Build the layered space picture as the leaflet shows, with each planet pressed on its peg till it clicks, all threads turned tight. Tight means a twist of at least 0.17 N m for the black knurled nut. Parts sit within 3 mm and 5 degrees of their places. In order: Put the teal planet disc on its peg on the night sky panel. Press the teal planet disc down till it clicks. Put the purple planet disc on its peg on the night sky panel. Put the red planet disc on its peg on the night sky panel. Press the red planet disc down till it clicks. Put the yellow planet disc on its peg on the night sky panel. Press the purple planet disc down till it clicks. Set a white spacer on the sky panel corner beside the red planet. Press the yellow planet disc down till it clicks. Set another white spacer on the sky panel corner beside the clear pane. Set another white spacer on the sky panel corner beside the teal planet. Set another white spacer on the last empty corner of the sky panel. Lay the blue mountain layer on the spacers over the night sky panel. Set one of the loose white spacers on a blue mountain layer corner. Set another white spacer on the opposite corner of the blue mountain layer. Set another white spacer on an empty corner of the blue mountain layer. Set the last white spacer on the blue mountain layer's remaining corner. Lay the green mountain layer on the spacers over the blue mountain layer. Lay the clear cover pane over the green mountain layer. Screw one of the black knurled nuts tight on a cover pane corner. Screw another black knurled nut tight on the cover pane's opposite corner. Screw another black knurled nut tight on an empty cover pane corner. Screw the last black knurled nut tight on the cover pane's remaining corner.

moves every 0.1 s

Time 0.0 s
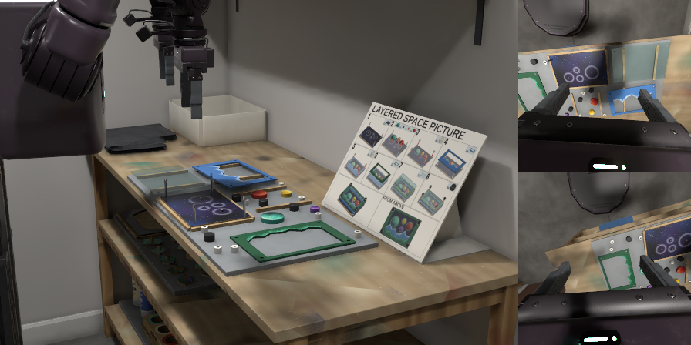C517 R468573589500600500475500597110e463473516 L443574690500600500475500597110e371489673

R499499499 L499499499
hold
L499500500499500499500
R499500498 L500503501498500498500
L501505503497500496500e495513509
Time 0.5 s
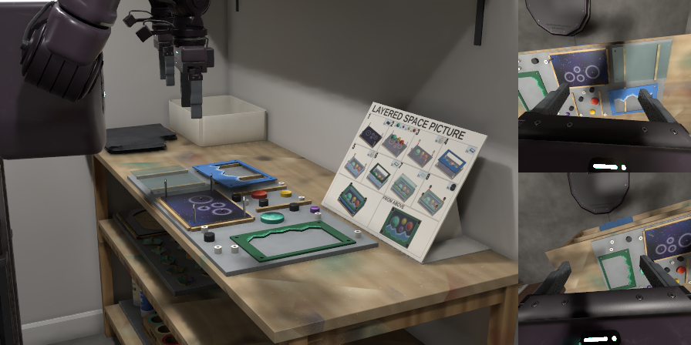C517 R468573589500600500475500597110e463473516 L443575690501600498475502597110e370490673

L502507505496500495500e492519513
L503511505494501494500e492523515
L505515505493501493500e493527516
L508519504492502492500e494531518
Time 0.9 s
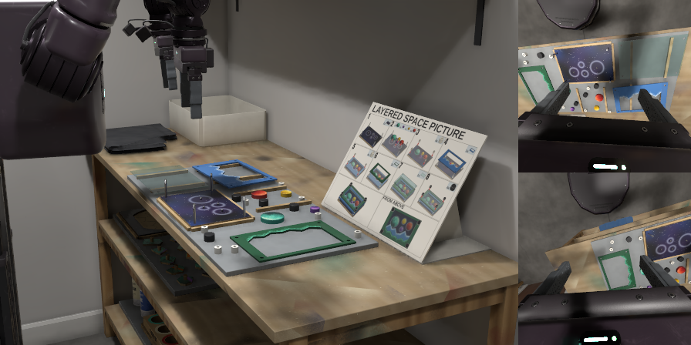C517 R468573589500600500475500597110e463474516 L445580693510599489476513596110e366500679

L510523502491504492500e497536520
L514526499491505492500e501541521
L518530495491507492500e506541520
L522532490492509493500e513542520
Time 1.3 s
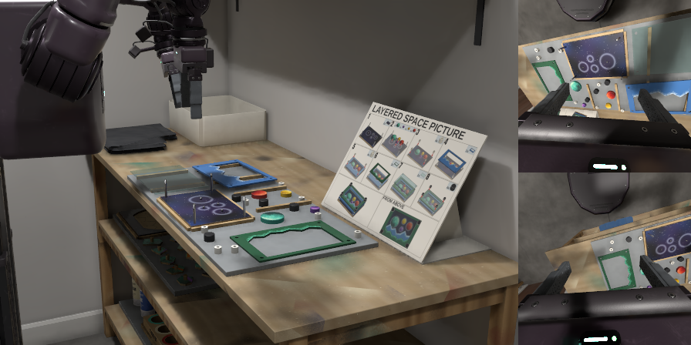C517 R468573589500600500475500597110e464473516 L452592693521594474487529595110e366517688

L526534485493511493500e520543519
L530534480494514494500e528542518
L532533476496516495500e535537516
L533531473498518495500
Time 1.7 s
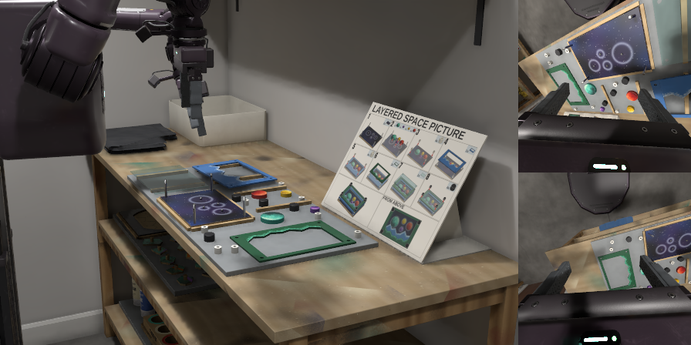C517 R468573589500600500475500597110e463474515 L465608685522589460510539592110e378535696

Re501500503 L534527472500519495500e544525509
L534524472503521497500e549518506
L535520474506523497500e553511502
L531517478508522497500e551504500
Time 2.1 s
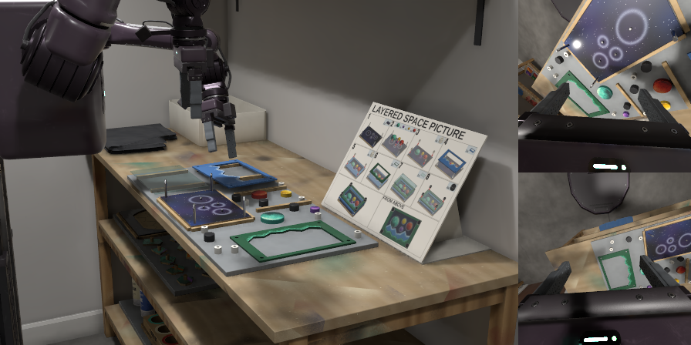C517 R468573589500600500475500597110e464473515 L480619674513589457541535585110e399543698

L528512484510521498500e549498496
L526507489512521498500e548492494
L524503495513520498500e543486491
L522498502514518499500e539484490
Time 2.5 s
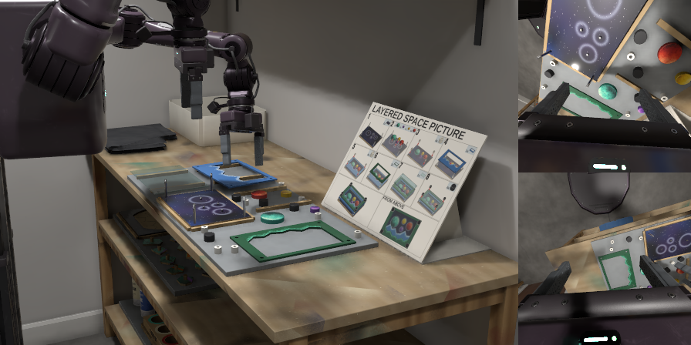C517 R468573589500600500475500597110e464473516 L493623669504595470567520571110e418540696

L520495506514516499500e534484488
L518493509513514499500e528482488
L516490510512512499500e524481488
L513490510511509500500e520486489
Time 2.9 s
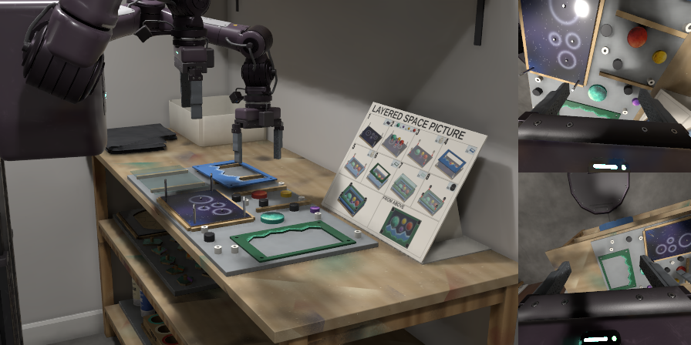C517 R468573589500600500475500597110e463474515 L501620673500599489582506557110e431532691

L510491508509507500500e516487490
L507493506507505500500
L504494503504503499500
hold
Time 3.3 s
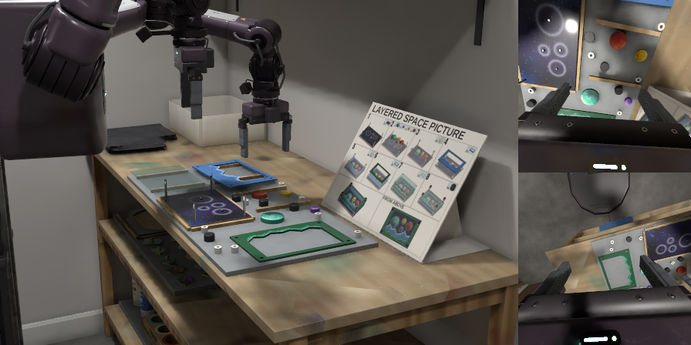C517 R468573589500600500475500597110e463474516 L505618677500600499586500551110e435528688

R499499499 L499499500
hold
hold
hold
hold
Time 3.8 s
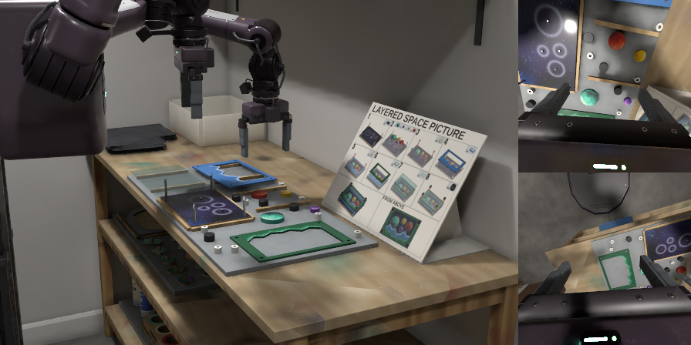C517 R468573589500600500475500597110e463473516 L505618677500600500586500551110e435528688

L499498497
L498498497
hold
L499499498
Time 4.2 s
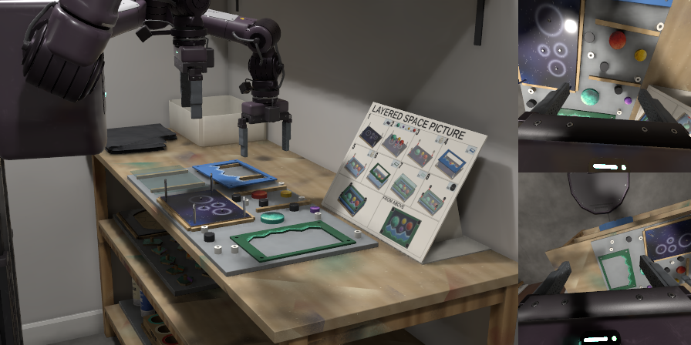C517 R468573589500600500475500597110e463473516 L505617677500600500586500551110e435528688

hold
hold
B500501500
B502507503
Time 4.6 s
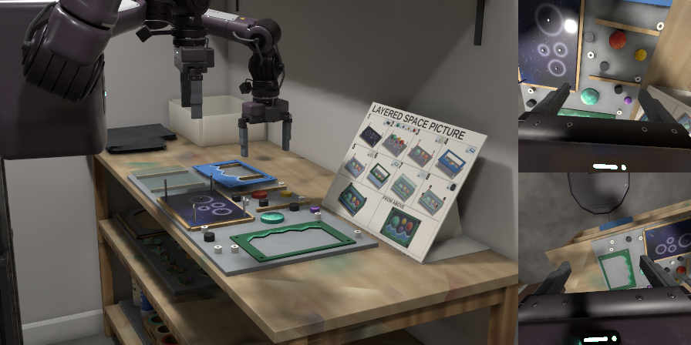C517 R468573590500600500475500597110e463473516 L505617677500600500586500551110e435528688

B504516509
B506527514
L498501504500500500500 B508537518
B510545522
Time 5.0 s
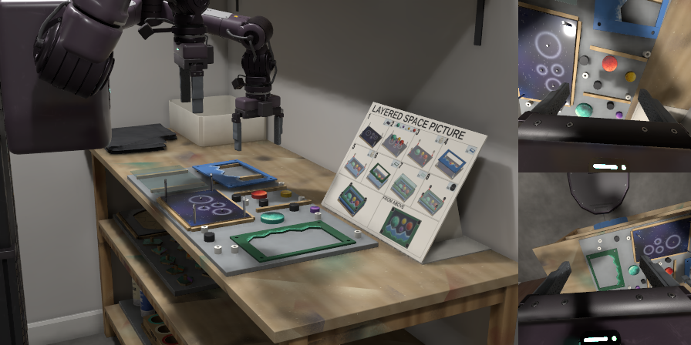C517 R466573606500600500470500595110e465474530 L499617695500600500584500555110e430528701

B510550525
B511553526
B511553526
B510550525
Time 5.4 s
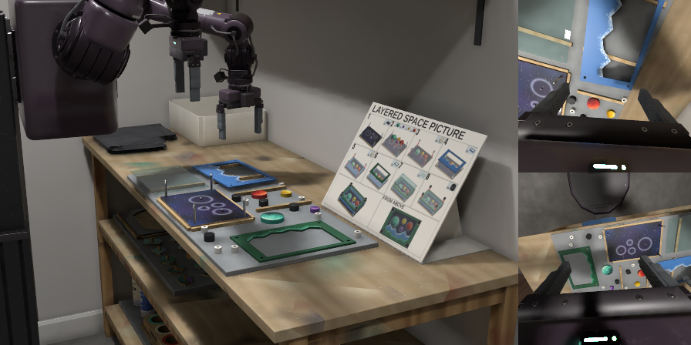C517 R461573637500600499463500593110e466473559 L486617728500600500579500561110e417528727

B509545523
B508538519
B506529515
B504519510
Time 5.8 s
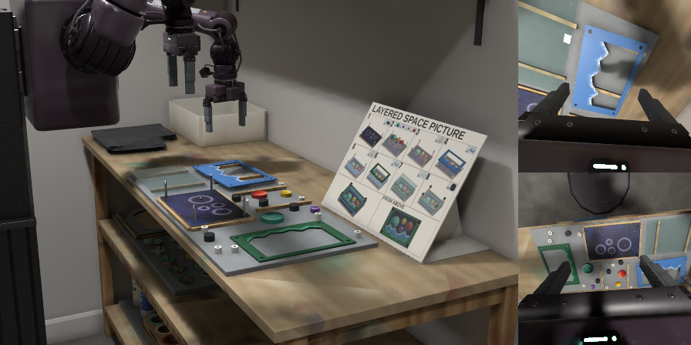C517 R456573656500600499458501591110e465473580 L476618748500600500576500565110e406528745

B502508505
hold
hold
hold
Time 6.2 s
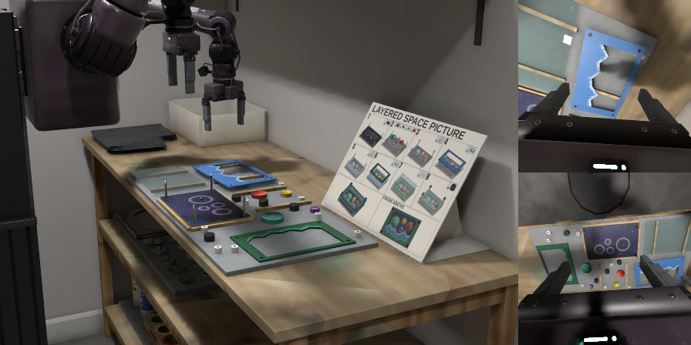C517 R456573656500600500457500590110e465473583 L476617748500600500575500566110e405527747

hold
hold
hold
hold
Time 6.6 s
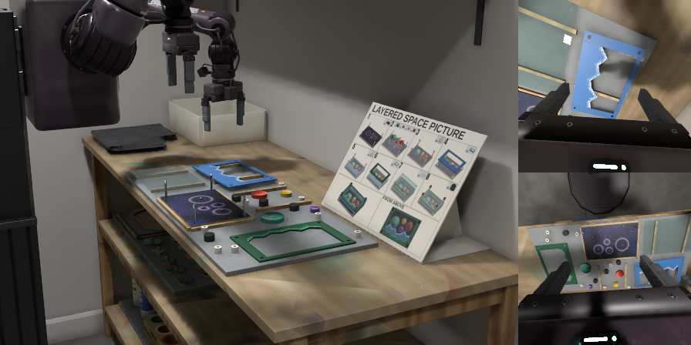C517 R455573657500600499457501590110e465473584 L475617750500600500575500566110e404528747

hold
R502504497500506500460
R505510498500514500460 L499499499
R510519498500525500460
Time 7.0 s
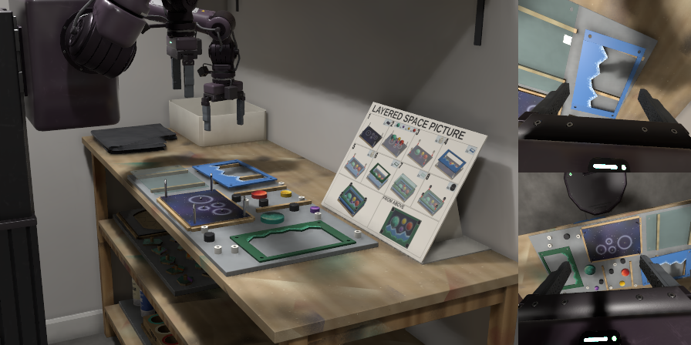C517 R457577657500600500471500596110e467475585 L476617749500600500575500566110e405528747

R516526497500536500500 L499500499500500500460
R522530496501541500462 L501501495500500500460
R527531495501543500500 L504503490500501500460e507497497
R530531494500543500500 L507506483500503500500e514495494
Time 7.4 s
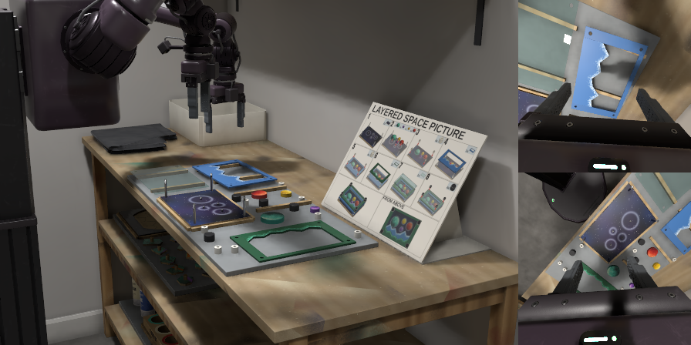C517 R468590656499600500534500594068e477483588 L477619747500600500576500565098e406527747

R533531494500543500500 L510508476500504500460e517498493
R534531495501543499500 L514509468500504500462
R534531495500544499500 L517511461500504500500
R533531494500544500500e519526503 L521511455500504500500
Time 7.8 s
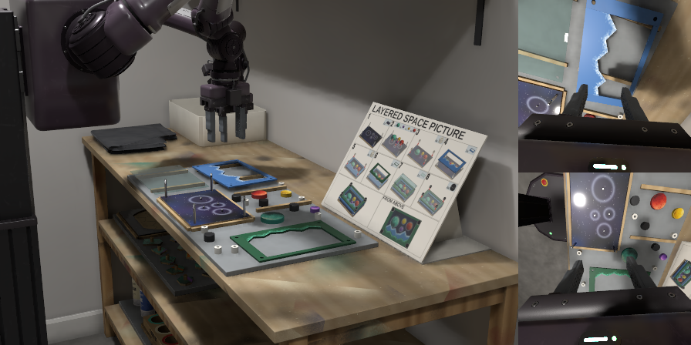C517 R483605654499600500585501552068e487494589 L484624732500600500580500560052e414528744

R534531494501543500500 L522510451500504500500
R534531495501543499500 L522510450500504500500
R533532495500543499500 L522511450500505500500
R531531495500543500500 L521511454500505499500e532507474
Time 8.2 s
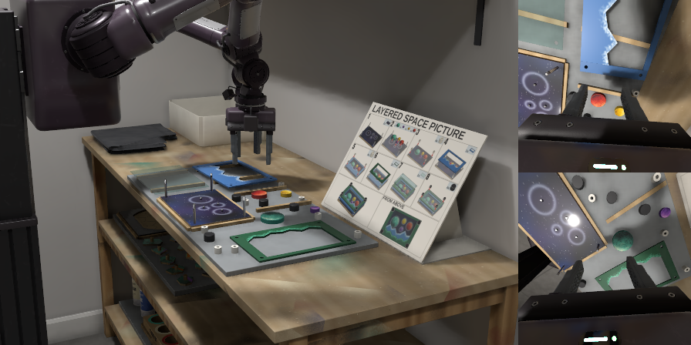C517 R498619652499600500599501488068e495506588 L494629710500600500584500554052e428531735

R528531496500543500500e516538497 L519510459500504499500
R523530496500542499500e514539498 L515510466500504500500
R517528497500539499500 L511510473500504500500
R511520498500529500500 L507507482
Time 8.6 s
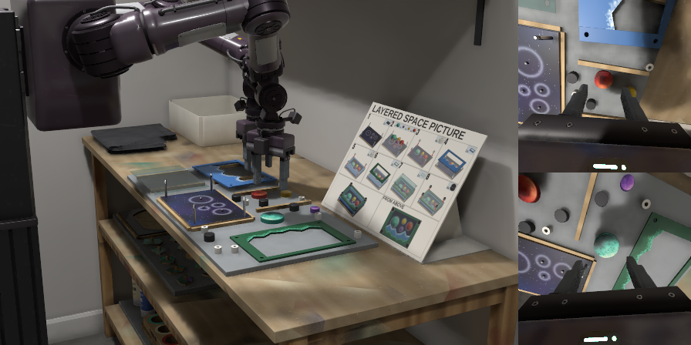C517 R508631650500600500578500437068e501522587 L501633698499600500587500550052e438534725

R506511499500518500500 L503503490500502499500
R502504500500509499500 L500501496
hold
L499499500
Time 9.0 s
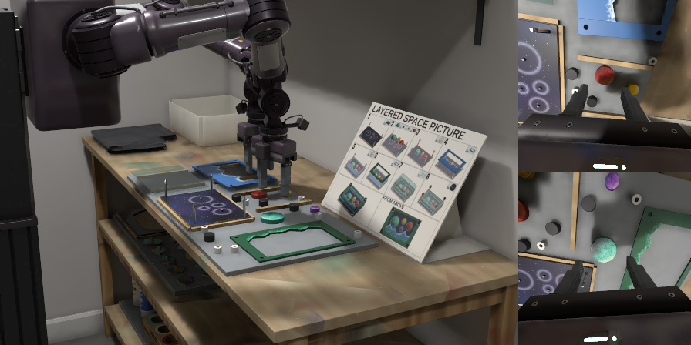C517 R510634650500600500566500425068e502525587 L502634695500600500588500548052e440535723

hold
hold
hold
R498499500 L498499501
hold
